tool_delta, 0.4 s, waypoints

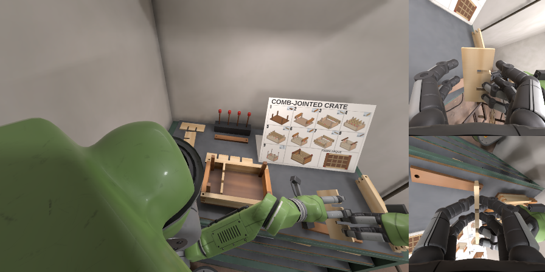R 418 522 167, -45 82 35, -89 -37 -26, 2, tips 18 -9 146, 18 9 146, -18 9 147, -18 -9 146. L 387 515 220, 89 38 25, 45 -82 -35, 68, tips 18 42 146, 18 -42 146, -18 -42 147, -18 44 147. Base. Head 56 44. Camera 647, 0 69 72, 100 0 0

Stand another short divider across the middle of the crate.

R500500500500500500498t500516492i500477488m500478488r500522488 L513499472501500500499t500500500i500500500m500500500r500499500 B500500500
